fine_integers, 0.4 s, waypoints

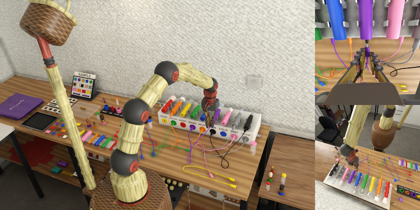R 678 -156 139, -1 1 -100, 3 -100 -1, 12. Base. Camera -702 -671 1319, 70 44 -57, 46 -88 -11
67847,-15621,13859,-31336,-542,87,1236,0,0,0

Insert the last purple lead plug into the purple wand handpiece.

67986,-15465,13746,-31332,-545,98,0,3,-2,1
